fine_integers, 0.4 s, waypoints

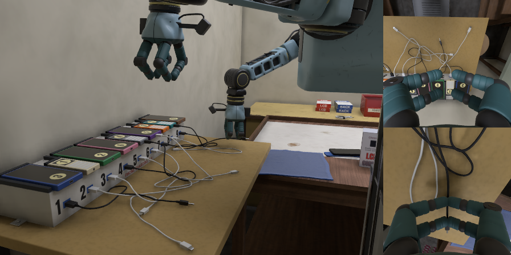R 350 -305 872, 4 2 -100, 38 -93 0, 0, tips 19 -5 110, 19 7 110, -19 7 107, -19 -6 107. L 372 195 1128, 7 0 -100, -1 100 0, 13, tips 19 14 109, 19 -15 109, -19 -15 109, -19 15 109. Base. Camera 79 779 1199, 36 -90 -24, -93 -37 -1
35038,-30538,87191,-30737,-5999,-599,0,1857,-472,11006,1857,671,11001,-1857,654,10669,-1857,-584,10671,37223,19542,112765,-190,30693,9,1297,1857,1437,10901,1857,-1480,10912,-1857,-1469,10882,-1857,1483,10890,0,0,0

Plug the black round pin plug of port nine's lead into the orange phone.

35045,-30538,87185,-30734,-5999,-600,0,1857,355,10363,1857,-561,10052,-1857,112,10292,-1857,-45,10290,37225,19531,112753,-189,30695,9,1308,1857,1432,10906,1857,-1503,10927,-1857,-1435,10876,-1857,1473,10899,-2,0,0
